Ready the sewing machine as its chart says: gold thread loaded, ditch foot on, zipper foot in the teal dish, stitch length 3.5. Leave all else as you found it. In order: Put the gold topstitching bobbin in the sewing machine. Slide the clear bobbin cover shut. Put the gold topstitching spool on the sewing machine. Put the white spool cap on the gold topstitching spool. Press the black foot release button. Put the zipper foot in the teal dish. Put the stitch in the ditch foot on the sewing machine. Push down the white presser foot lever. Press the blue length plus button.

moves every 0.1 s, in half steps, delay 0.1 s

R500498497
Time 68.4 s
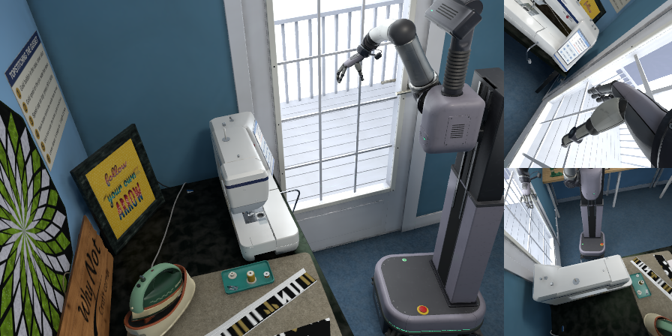C534 R587686674500600500400500503081t513490603i518589604m503590605r489590602e615618606

Rm500499500
Ri498500500m500484499r500491501
Ri496500500m500463488r500464495
Ri496500500m501453468r502446473
Ri497500500m502464463r502457456
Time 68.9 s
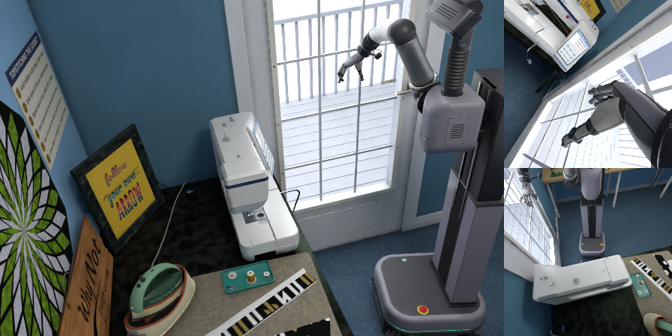C534 R587686674500600500400500503068t513490603i514589604m504552593r489553596e615618606

Rm501484473r502480460
Rm501496488
Rm500499494
Rm500500496r500500498
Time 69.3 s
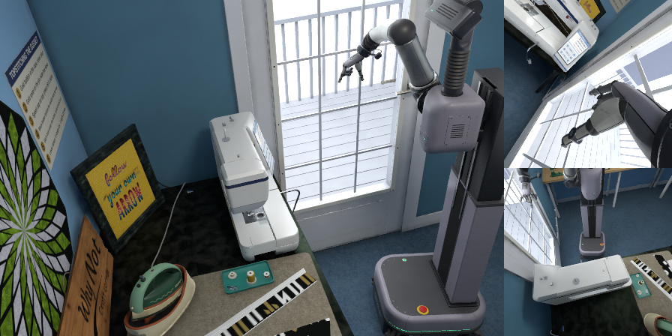C534 R587686674500600500400500503060t513489603i513589604m505537565r491533557e615618606

B502502502
B506509507
B512518513
B518526520
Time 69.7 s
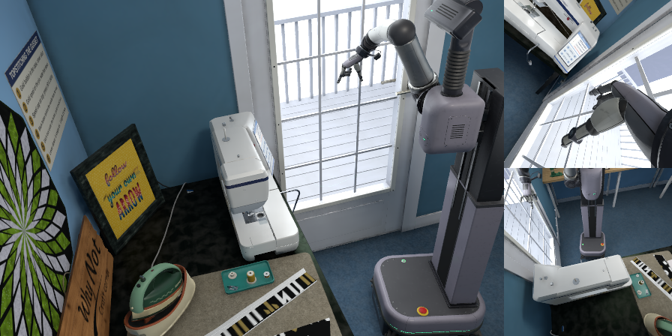C534 R583686669500600500400500501061t513489603i513589604m505537563r491533556e612618602

B523534527
B527542532
B530548536
B533552540
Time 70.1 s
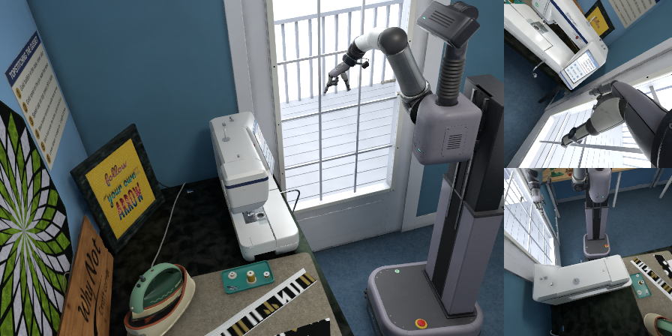C534 R562686644500600500400500492061t513489603i513589604m505537563r491533556e598618579

B535555543
B537556544
B537557544
B536556543
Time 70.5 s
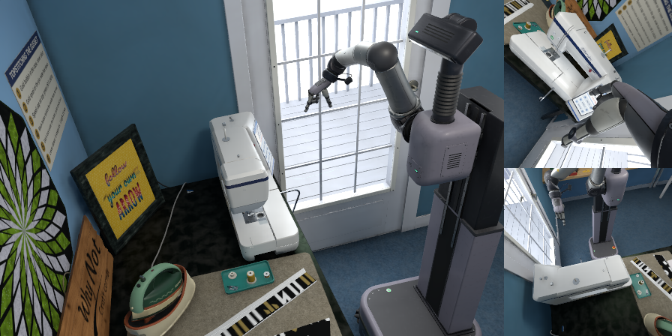C534 R537686606500600500402500479061t513489603i513589604m505537563r491533556e581618547

B534553541
B531549538
B528544533
B525537528
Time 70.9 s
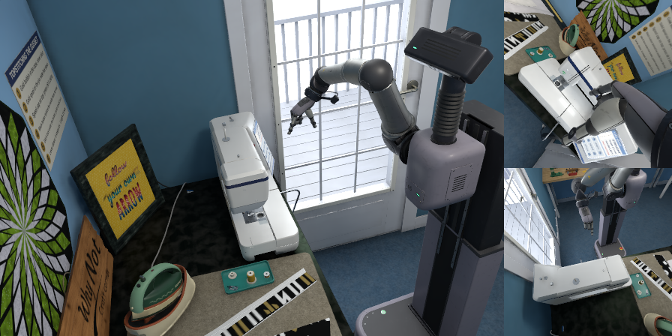C534 R520686569500600500405500468061t513489603i513589604m505537563r491533556e571618516

B520530523
B514521517
B508512510
hold
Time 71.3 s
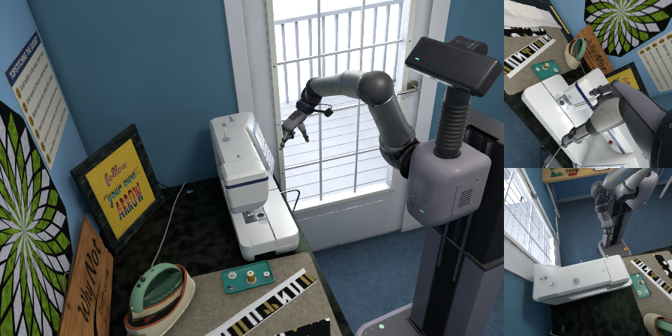C534 R514686551500600500407500463061t513489603i513589604m505537563r491533556e567618502

hold
hold
hold
hold
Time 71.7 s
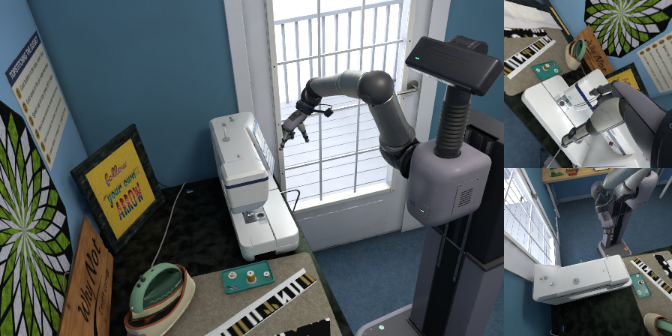C534 R514686553500600500407500463061t513489603i513589604m505537563r491533556e567618502

hold
hold
hold
hold
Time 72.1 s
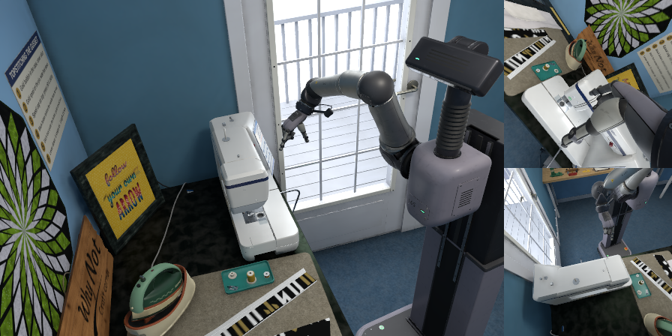C534 R514686552500600500407500463061t513489603i513589604m505537563r491533556e567618502

hold
R500500497
R501512499e500514500
R501530499e500532500
R501548499e500548500
R500556497e500554500
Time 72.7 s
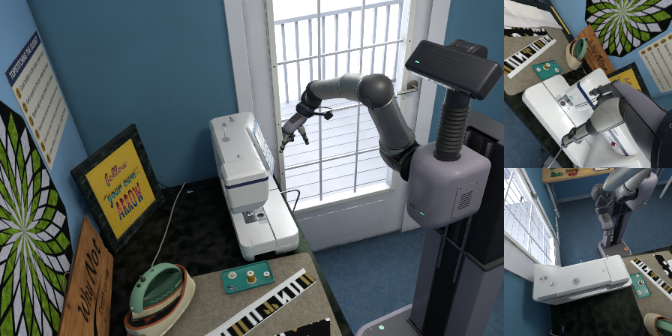C534 R514690552500600500407500463061t513489603i513589604m505537563r491533556e567622502

R500554497e500554500
R502544496e501550499
R503526497e501534499
hold
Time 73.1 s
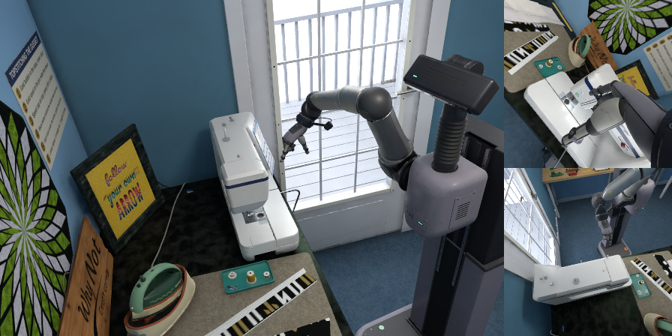C534 R514699552500600500407500463061t513489603i513589604m505537563r491533556e567631502

hold
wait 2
R500500497
R496506493497498500500
R489520483494494500500
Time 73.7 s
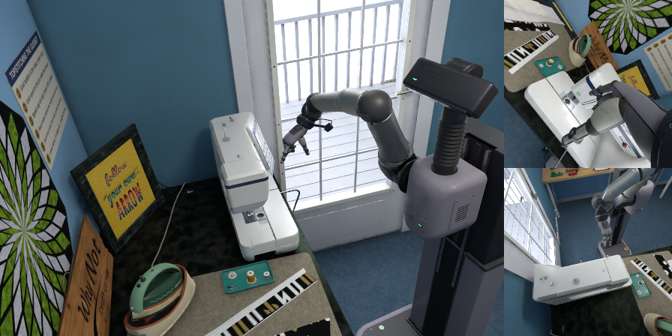C534 R514699552500600500407500463061t513489603i513589604m505537563r491533556e567631502

R480538469489490499500
R471558453485486498500e464512517
R467578438477482499500e452520522
R465596421470480500500e442526529
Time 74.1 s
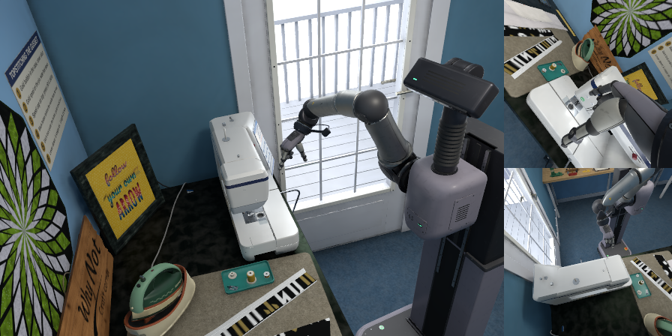C534 R510706546501600493410498457061t513489603i513589604m505537563r491533556e561633505

R467608405463480501500e435534538
R471616391457482504500e429542544
R479620379452486506500e426550549
R486618369446492509500e425560555
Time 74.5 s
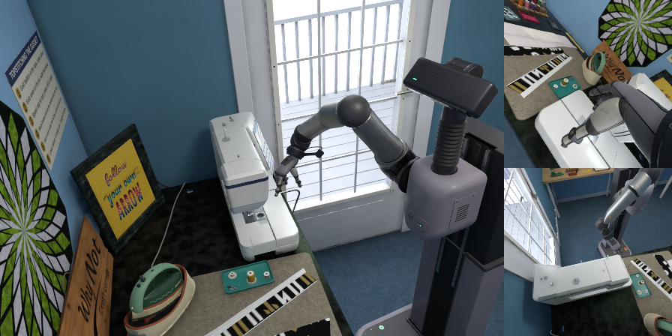C534 R505726529503596471416487448061t513489603i513589604m505537563r491533556e549640511

R493610365443502509500e425570560
R499598365442512510500e429578565
R502584371444524510500e436584569
R502570381447534510500e444588573
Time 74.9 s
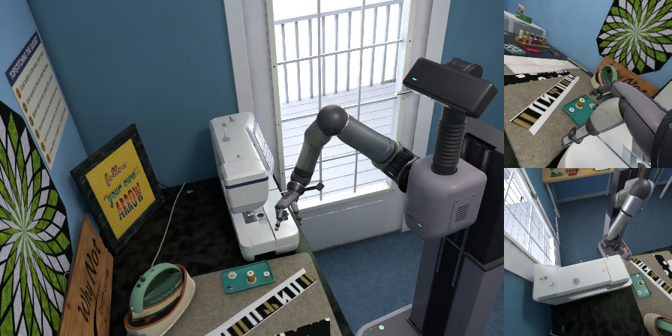C534 R503744505498580441416466457061t513489603i513589604m505537563r491533556e537652522

R500554397452544506500e454592574
R497540416459554502500e466594575
R491530437466560498500e475592574
R488522460475564493500e487588574
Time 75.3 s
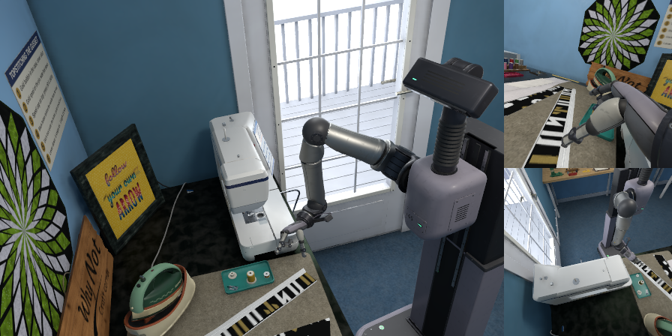C534 R502753487477561424410456492061t513489603i513589604m505537563r491533556e530668534

R485518481481564488500e497582573
R485514498488562484500e507578572
R484512512491558481500e513570567
R485508525497554479500e518558562
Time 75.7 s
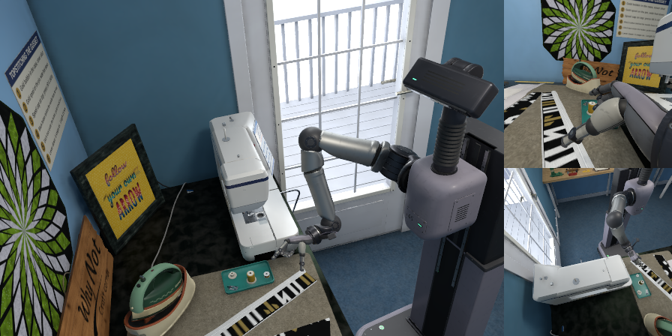C534 R499757484453555431412464531061t513489603i513589604m505537563r491533556e530682547

R487508531498548477500e522550556
R491506535501542477500e525542553
R494506535502536479500e523534546
R497504532502528482500e521524538
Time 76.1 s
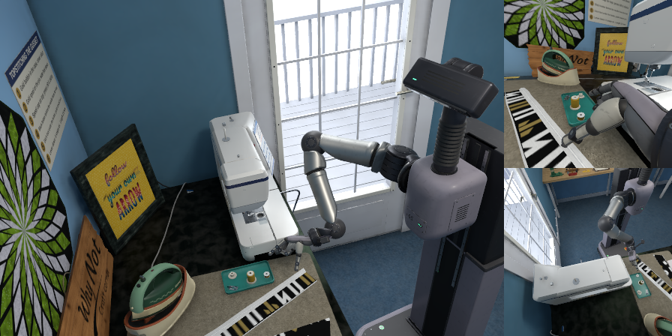C534 R496758490443562446421476556061t513489603i513589604m505537563r491533556e534690556

R499502528502522485500e519518529
R499500520501516489500e513512520
R501500513500510492500e511510515
hold
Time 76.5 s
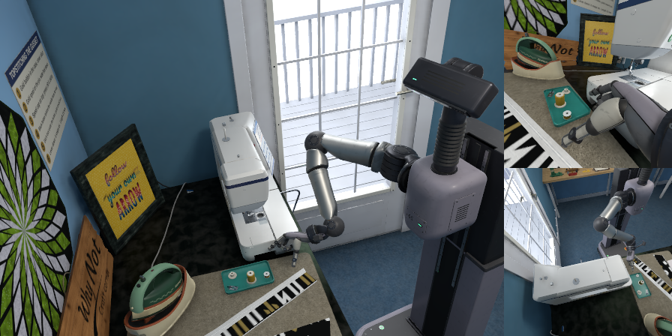C534 R495759495442567454427482566061t513489603i513589604m505537563r491533556e536693560

hold
hold
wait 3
R502498496
hold
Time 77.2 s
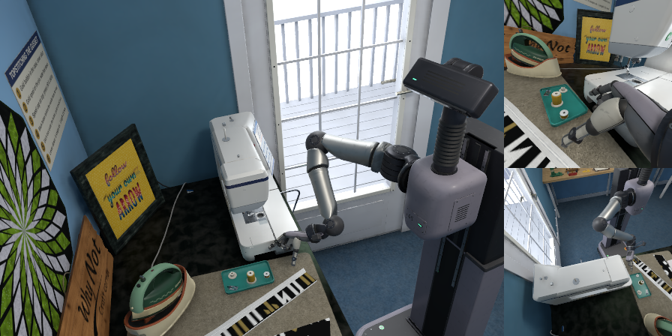C534 R496759496443568455427483567061t513489603i513589604m505537563r491533556e536693561

hold
R501498499
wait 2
R490494495498516491500t500507501i500493501
R481490491497530481500t500512501i500489501
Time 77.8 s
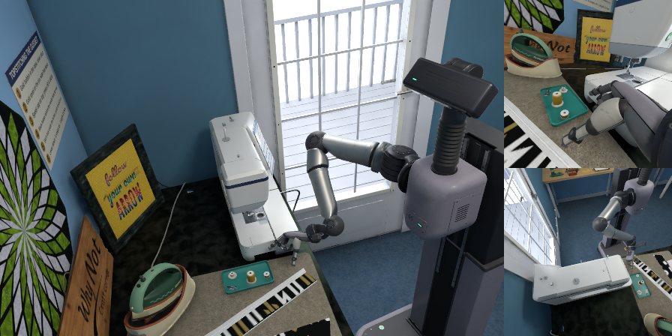C534 R496759495443568455428483567060t513490603i513588604m505537563r491533556e536693560

R475486488495540474500t500513501i500487501
R474488486497542473500t500512500i500487500
R476500489497538476500t500512500i500487500
R479514489497532479500t500513500i500488500
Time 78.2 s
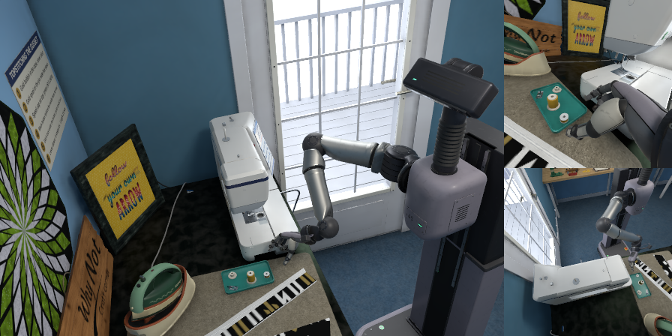C534 R491758494444576466443494582037t513505605i513572605m505537563r491533556e532690552

R488532492498520486500t500512500i500489500
R493542495499510493500t500509500i500495500
R501534499t500501500i500496500
Rt500502500
